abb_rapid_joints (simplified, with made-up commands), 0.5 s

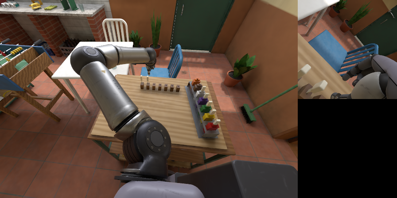R joints 119 35 -88 100 101 -41 -56, 103 -670 951, 0 0 -100, -8 -100 0, 16, tips 13 19 104, 13 59 105, 5 36 62, -8 34 55. Torso joints 753. Base. Head -85 52. Camera 56 -78 1418, 5 -61 -79, -100 -9 0
MoveAbsJ [119.0,35.0,-87.9,100.1,101.5,-41.1,-55.6], v10, fine, tool0;
g_MoveTo 16.5;
Set_thumb [12.7,18.7,104.2];
Set_index [12.6,59.2,105.5];
Set_middle [4.9,36.4,62.1];
Set_ring [-8.2,33.9,55.2];
Set_torso [752.6];
Set_base [0.0,0.0,0.0];
Set_head [-85.0,52.0];

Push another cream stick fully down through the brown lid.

MoveAbsJ [118.2,36.4,-84.3,98.2,104.4,-40.0,-60.0], v50, fine, tool0;
g_MoveTo 16.4;
Set_thumb [12.9,19.3,105.0];
Set_index [12.4,59.2,105.5];
Set_middle [4.7,36.5,62.4];
Set_ring [-8.0,33.9,54.5];
